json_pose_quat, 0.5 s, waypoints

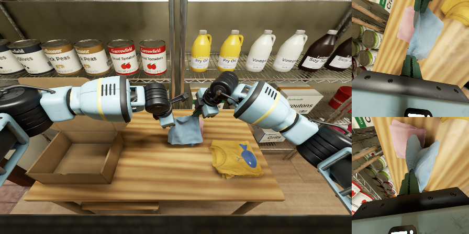R 558 -91 1025, 33 30 -89, -88 -23 -41, 2. L 525 24 1020, 46 -16 -87, -88 -23 -42, 3. Base. Head 0 44. Camera 106 0 1438, 72 0 -69, 0 -100 0
{"right": {"position": [0.558, -0.091, 1.025], "rotation": [0.227, -0.783, 0.578, -0.047], "gripper": 0.002}, "left": {"position": [0.525, 0.024, 1.020], "rotation": [0.086, -0.746, 0.616, -0.237], "gripper": 0.003}, "base": [0.000, 0.000, 0.000], "head": [0.001, 0.768]}

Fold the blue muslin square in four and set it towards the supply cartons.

{"right": {"position": [0.569, -0.102, 1.024], "rotation": [0.252, -0.713, 0.647, -0.097], "gripper": 0.001}, "left": {"position": [0.561, 0.018, 1.019], "rotation": [0.090, -0.666, 0.690, -0.270], "gripper": 0.005}, "head": [0.001, 0.767]}
